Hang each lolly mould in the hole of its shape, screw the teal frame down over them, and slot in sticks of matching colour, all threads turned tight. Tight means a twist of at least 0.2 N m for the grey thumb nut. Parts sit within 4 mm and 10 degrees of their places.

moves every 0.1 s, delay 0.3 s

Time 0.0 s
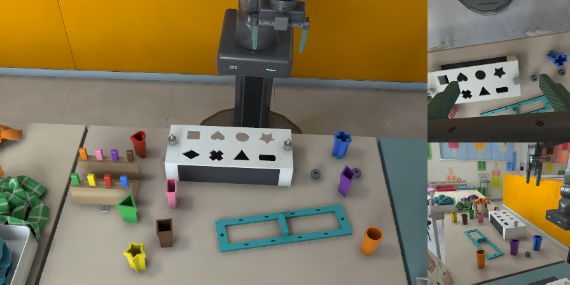C548 R540702511500600500599500490110e537609597

hold
B504497500
B513489500
B525480500
B536472500
B541467500
B541467500
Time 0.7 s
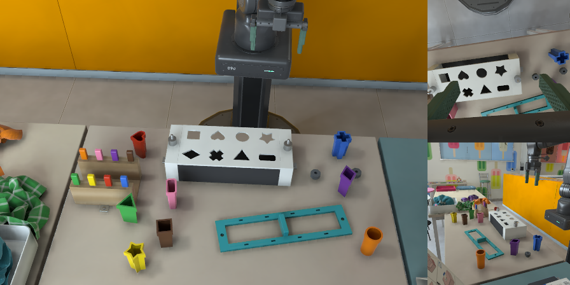C548 R536701507500600500599500490110e532609592

B536472500
B527479500
R502499502 B514489501
hold
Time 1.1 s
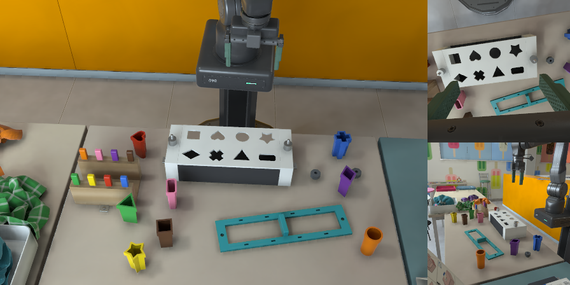C548 R519702489500600500599500490110e516609576

hold
hold
hold
hold
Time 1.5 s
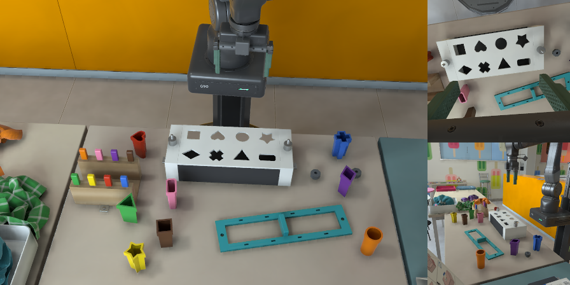C548 R517702487500600500599500490110e513609573

hold
hold
R506504495
R512509488500499500500
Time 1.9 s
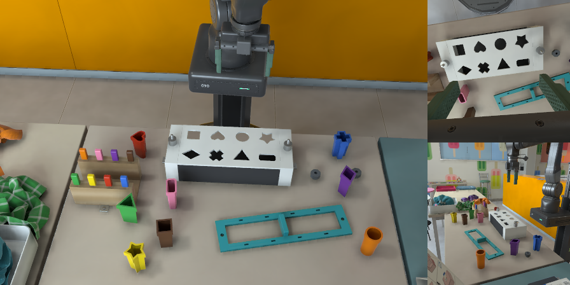C548 R517702487500600500599500490110e513609573

R521515479500498500500
R529520472500498500460
R535524466500498500460
R537526464500497500460
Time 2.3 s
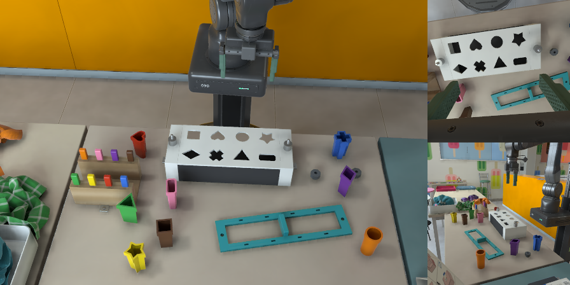C548 R524707480500600500600500492110e515610566

R538527463499497500460
R538527463499497499469
R538526463500497499500
R538526463
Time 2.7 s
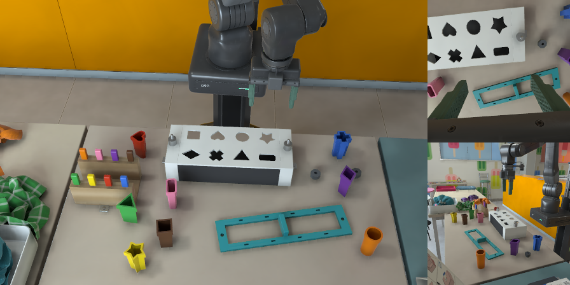C548 R539717466499600500600501495069e525615547

R538526463499498500500
R538526463499497499500
R537526463499497499500
R537526463499497500500
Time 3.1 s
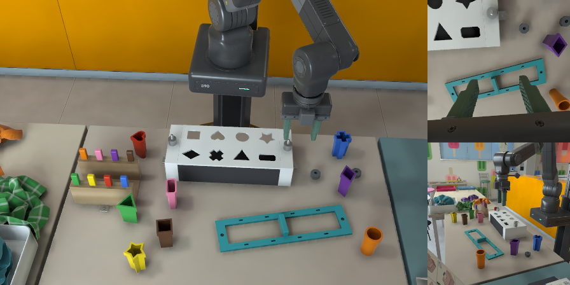C548 R558730448499600501600501499056e537626528

R538526463499497500500
R538526463499497499500
R537526463500497499500
R536525463500497499500
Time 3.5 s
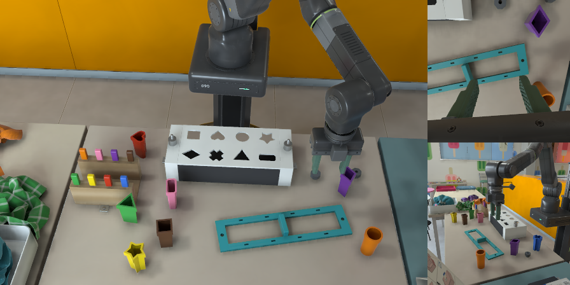C548 R576742431499600500600501504056e549642513

R535524466
R531521470499498500500
R522515477499498500500
R514509485
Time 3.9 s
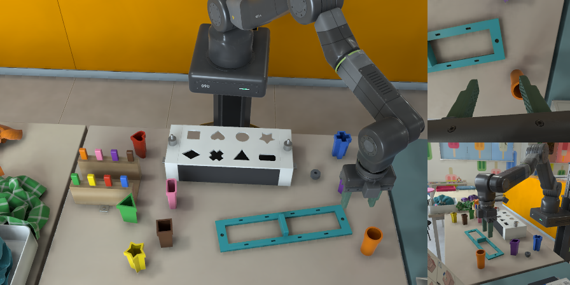C548 R592754416500600501600500508056e560665500

R507503494
hold
R499499501
hold
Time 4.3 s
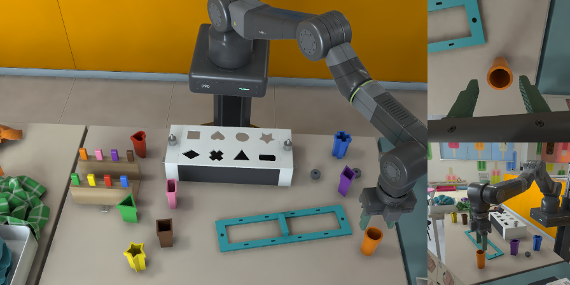C548 R598758410499600501600501509056e565680495

hold
hold
R499498502
R499497502
hold
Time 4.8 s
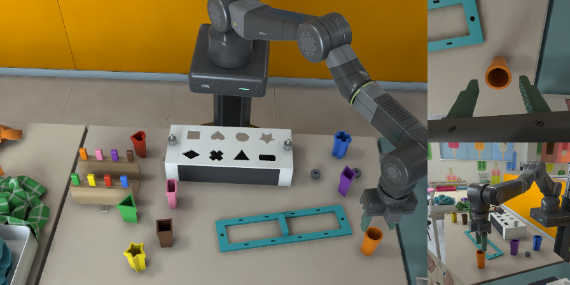C548 R598758410500600500600500509056e565680495

hold
hold
R499503500500495499500
R498509499500491499500
R498515499499488500500
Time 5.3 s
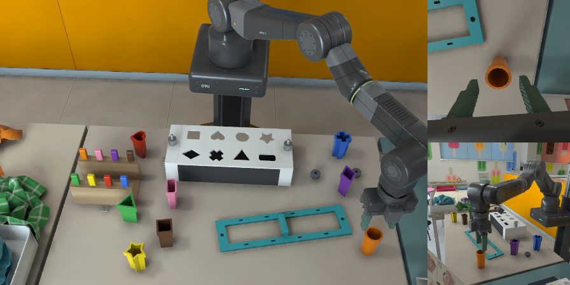C548 R598757410500600500600500509056e565680495

R499518499499487500500
R499516500500492500500
R499512500
R499506501
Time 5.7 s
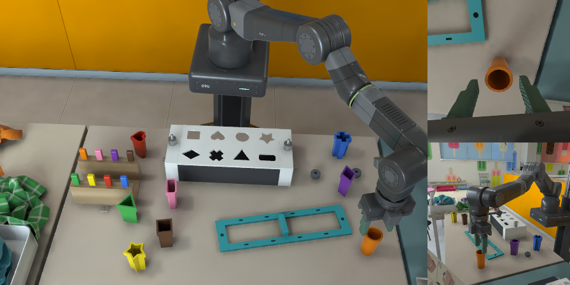C548 R597763409500600500597500523056e565683494

hold
hold
R499498501500500500484
hold
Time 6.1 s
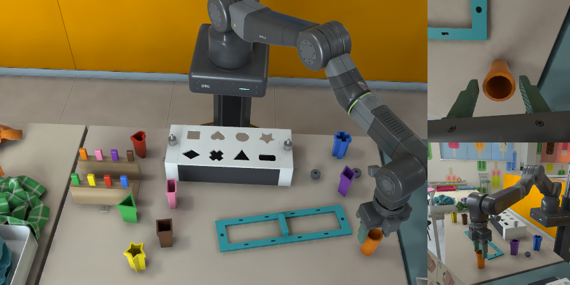C548 R597768409500600500596500527056e565685493

hold
hold
hold
hold
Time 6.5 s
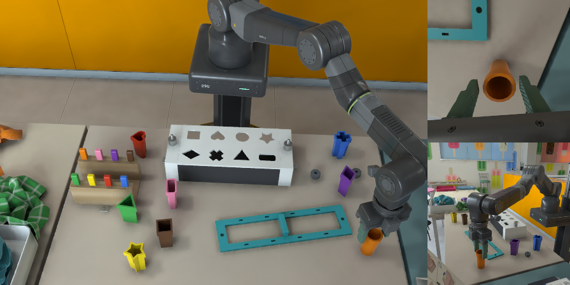C548 R597767409500600500596500527042e565685493

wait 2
R499491501
R498480502
R494465507
R488455514
R477457525500501500500
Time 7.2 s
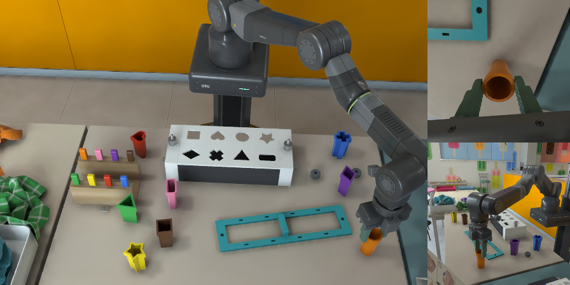C548 R597764409500600500596500527042e565683494

R467466535500502500500
R461479542500502500500
R458490545500502500500
R457496546501502500500
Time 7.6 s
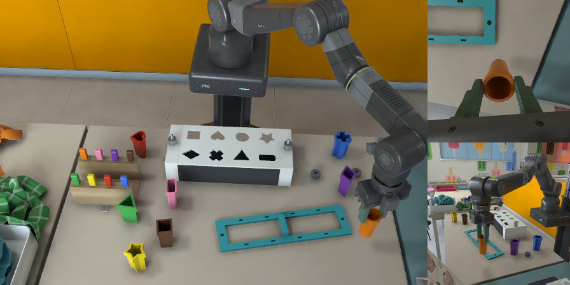C548 R588747419500600500597500526042e558659502

R457497546501502500500
R457498546
R457497546500502501500
R457497546
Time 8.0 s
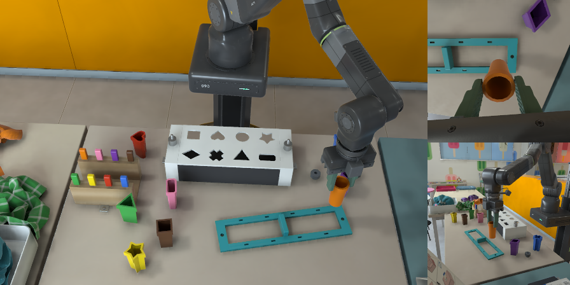C548 R569744438501600500597499523042e546639515

R457497546501502500500
R457498546501502500500
R457498546500502501500
R458497546500502501500
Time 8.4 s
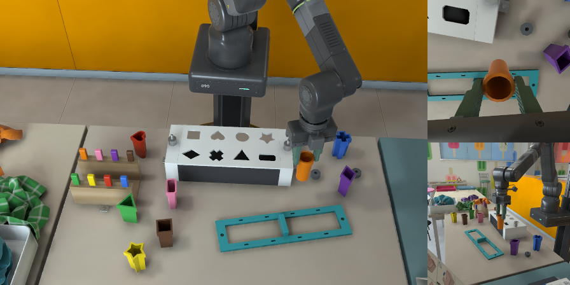C548 R553743455500600499598500521042e535626528

R458497546501502500500
R460498544501502500500
R464498539500502500500
R473499529
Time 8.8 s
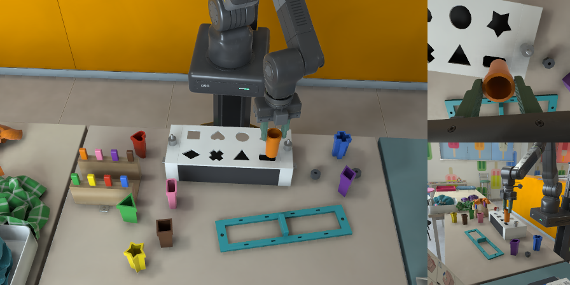C548 R534743475500600500598500518042e525617541

R483501518500501501500
R493501507
hold
R500500500501500500500
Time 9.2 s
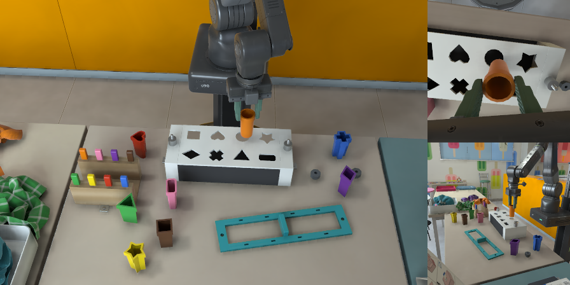C548 R520742489501600499599499516042e519613550

hold
hold
R500499501
hold
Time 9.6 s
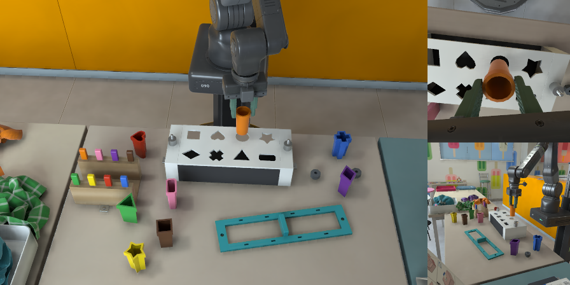C548 R519743490500600500599500515042e519614550

R500502500
R501507500499500501500
R501511500
R501514500
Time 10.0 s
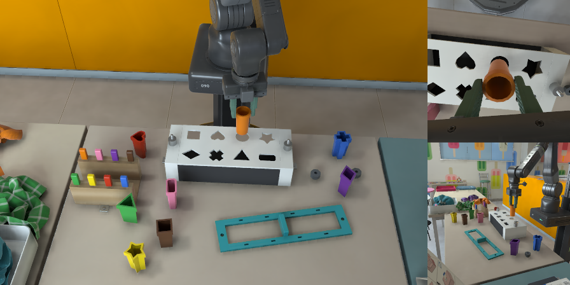C548 R519743490500600500599500515042e519614550

R500516500
R500518501
R500521501
R499524501
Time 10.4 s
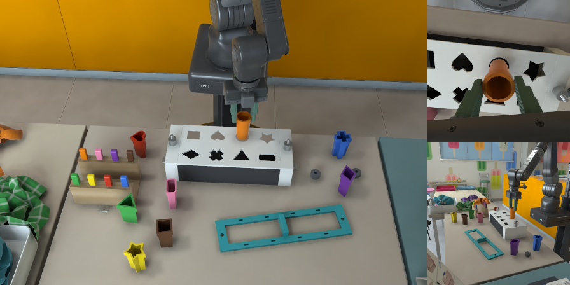C548 R519750490499600500599501515042e521616544

R499522501
R500517501
R500512501
R500509501
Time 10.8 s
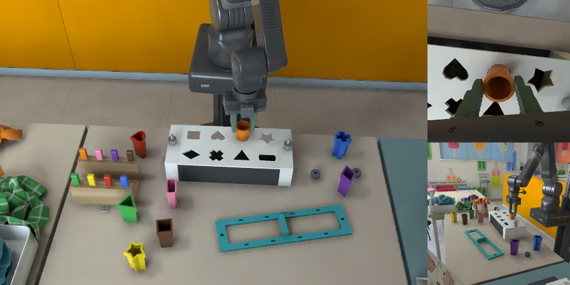C548 R519760490499600500599501515042e524620535

R499506501
hold
hold
hold
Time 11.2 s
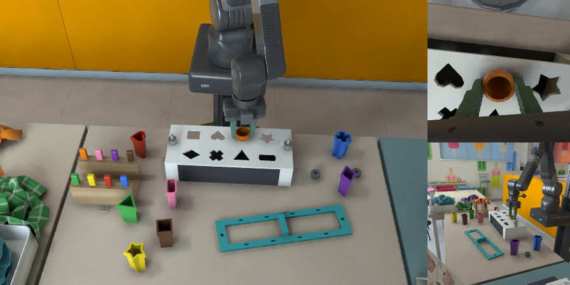C548 R519764490499600499599501515042e525622531

R500499501500500500505
hold
hold
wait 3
R500495501
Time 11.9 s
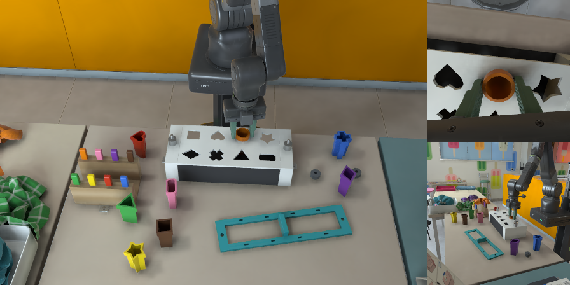C548 R519764490499600499599501515047e525622531

R500488501
R505480501500501500500
R515474500
R530478500500501500512
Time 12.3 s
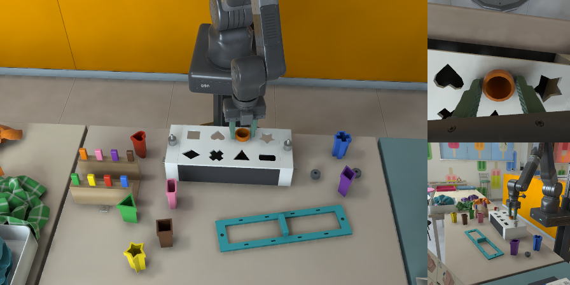C548 R519762490499600500599501515047e525621533

R546489500500502500500
R557497500500503500500
R560500500500503499500
R561500500500503499500
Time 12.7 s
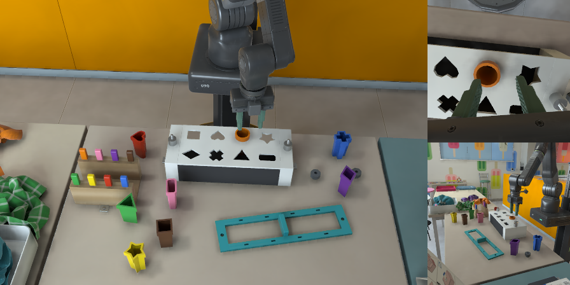C548 R532753490499600499599501513047e528618542

R561501500501503499500
R561501500500502499500
R560501499500502499500
R558503499500503499500
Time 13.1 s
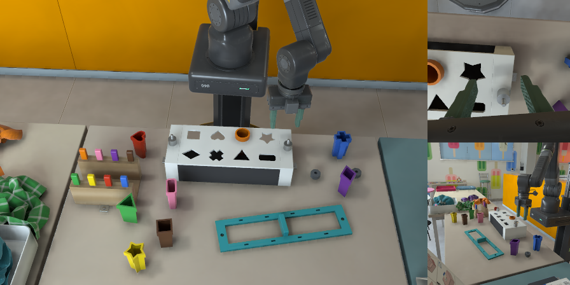C548 R559753490499600500600501508059e540620542

R555508500500503499500
R542512500500502499500
R524514500
R509511500
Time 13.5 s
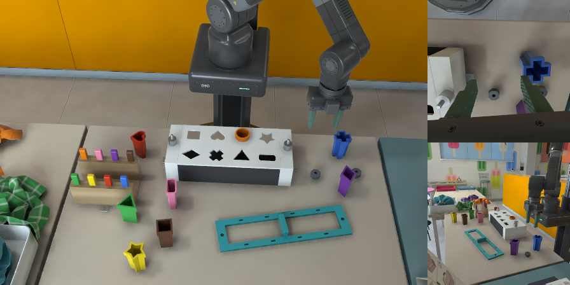C548 R582754490499600500600501505059e554626542

R502505500
hold
hold
R500508501500499499500
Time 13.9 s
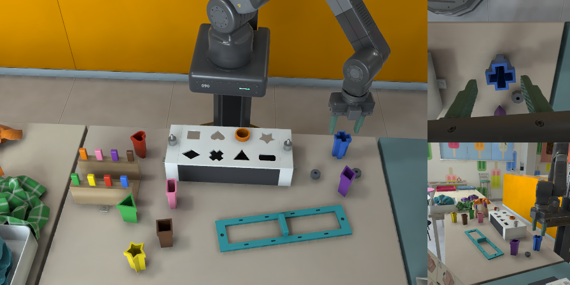C548 R591760490500600500600500504059e559629540

R501515501
R500517500501499500500
R499515500
R499509500
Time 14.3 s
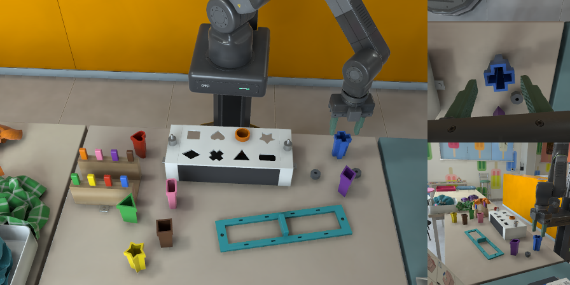C548 R592763490500600500600500505059e561631538

R499502501
hold
R499499501499500500484
hold
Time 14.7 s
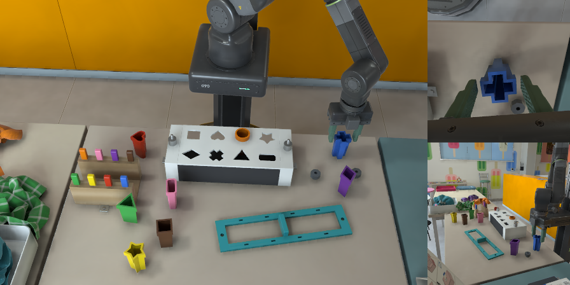C548 R592767490500600501600500505059e563634536

hold
hold
hold
hold
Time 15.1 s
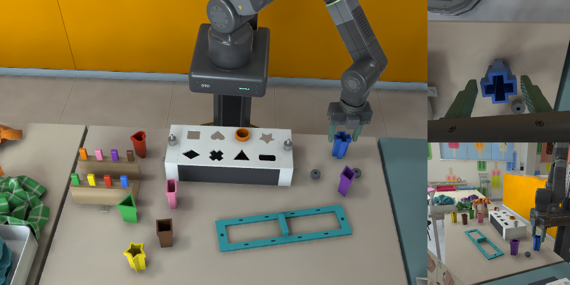C548 R592767490500600500600500505046e563633536

R500499500500500500497
hold
R499499501
hold
hold
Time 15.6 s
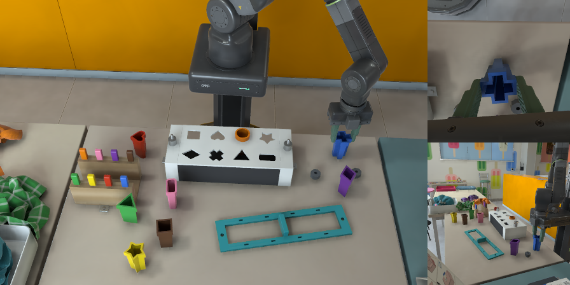C548 R592767490500600500600500505046e563633536

R499491500
R498479500
R495463500500501500500
R490450499500503500500
R479446497500506500500
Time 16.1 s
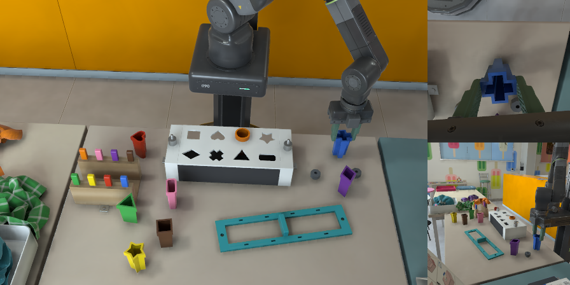C548 R592763490500600500600500505046e561631538

R466451495500509500500
R453465493500513500500
R444480490500516500500
R439491489501517500500
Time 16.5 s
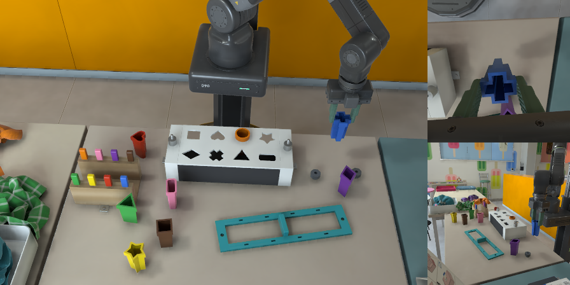C548 R583741489500600500600500497046e546620547

R437497489500517500500
R436500490500517501500
R436501490500517501500
R436501489500518501500
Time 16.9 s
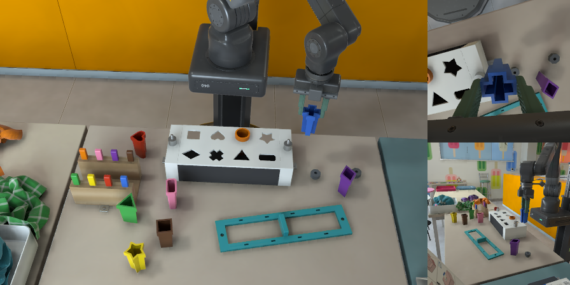C548 R554736483501600500595499469046e533616548

R436500489500518501500
R437500489500518501500
R438502489499517501500
R441509490499516501500
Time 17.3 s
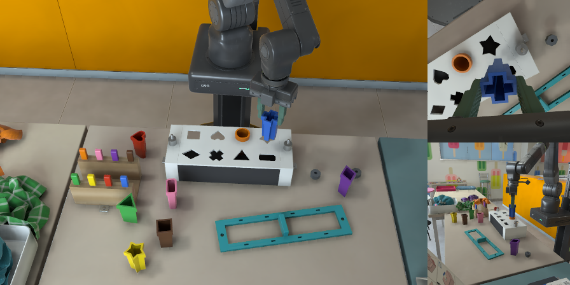C548 R526736478501600501583500444046e523615546

R448515491500514501500
R466518494500509501500
R485517497500504501500
R496510499
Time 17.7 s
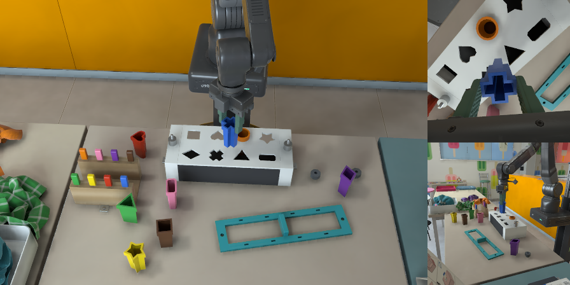C548 R505739473501600500570500428046e515617539

hold
R500500501
hold
hold
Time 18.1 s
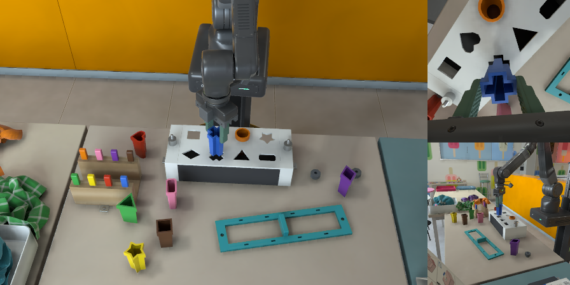C548 R500744472500600500567500426046e513619535

hold
R501500501
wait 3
R500505501
R500512500499501501500
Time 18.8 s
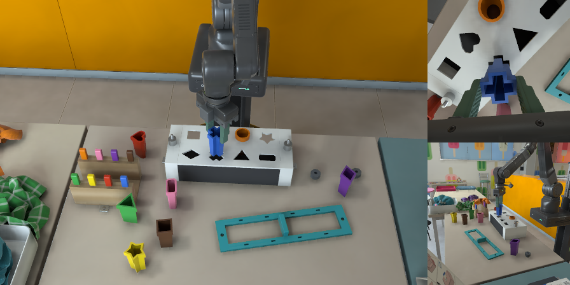C548 R501744472500600500567500426046e514619535

R499516500
R500518501
R500522501
R500526501
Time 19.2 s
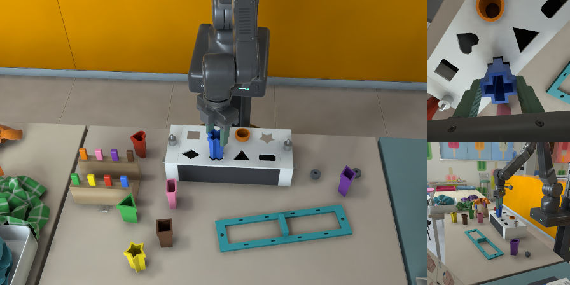C548 R501750472499600500566500425046e514621532

R499525501
R499520501
R500514501
R500509501500500500500
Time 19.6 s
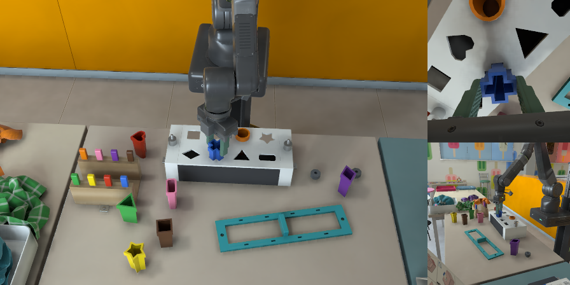C548 R501760472499600500566500425046e514625524

R500504501
R500502501
hold
hold
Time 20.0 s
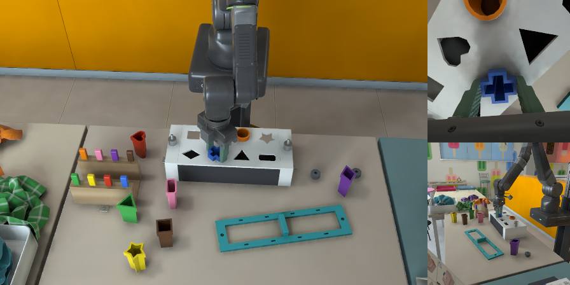C548 R501764472499600500567500425046e515627520

R500502501500500500505
hold
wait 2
R500497501
R500489501
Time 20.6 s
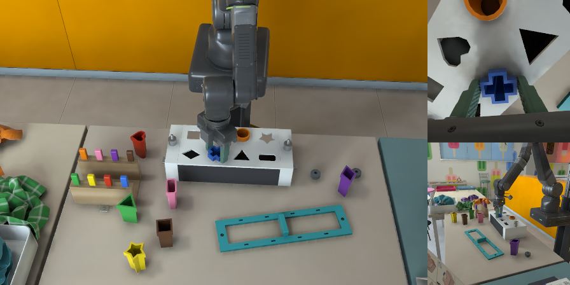C548 R501764472500600500567500425051e514627520

R497480496
R491473488500501500500
R482477475500502500511
R474489461500503500500
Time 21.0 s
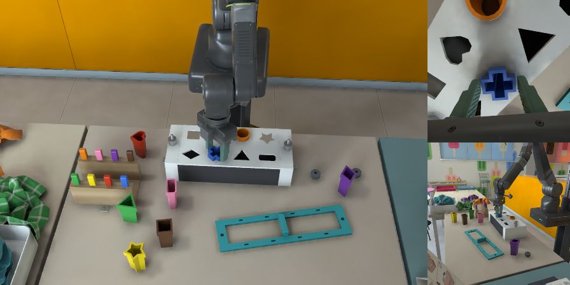C548 R500758471499600500566500425051e514626523

R468499453500503500500
R465501450500503500500
R465500450500503500500
R466500450500504500500
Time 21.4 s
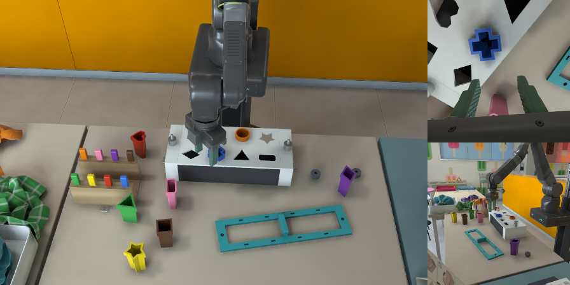C548 R490754455500600500564500423062e509629518

R466500449499504500500
R466501449499503500500
R465501450499503501500
R466501450499503501500
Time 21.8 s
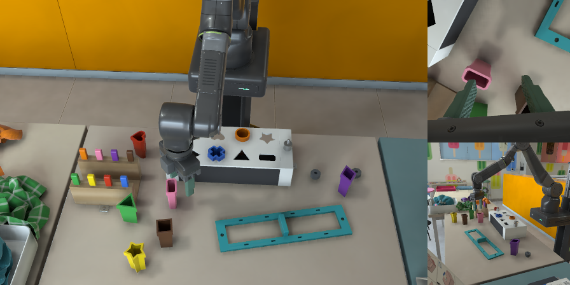C548 R475754432500600501559500420062e501642503

R467502451499503500500
R468505452499503500500
R475508463499503500500
R486511478
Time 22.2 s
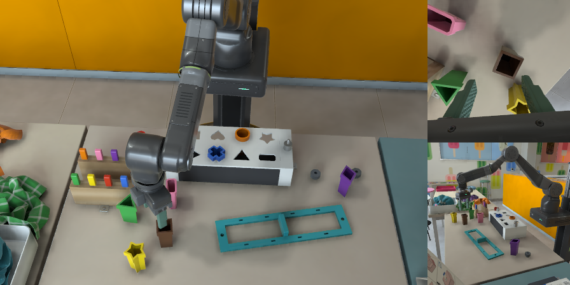C548 R458756407500600501555500417062e493662490

R493508490
R498503497
hold
hold
